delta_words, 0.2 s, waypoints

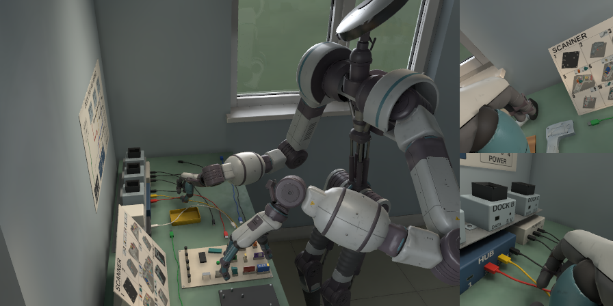R -218 1126 1615, -42 91 -1, -37 -16 91, 10, tips 24 36 133, 26 80 135, 9 54 93. L 55 860 911, 0 100 0, 89 0 46, 119, tips 21 14 152, 30 -130 154, 6 -130 154. Base. Camera 1911, 0 49 87, 100 -1 0

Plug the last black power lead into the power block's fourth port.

R right 52 near 29 tipnear 2 ccw 10 tipright 1 open 1t500500500i499500500m500500500 L right 0 tipaway 0t500500500 B500500500
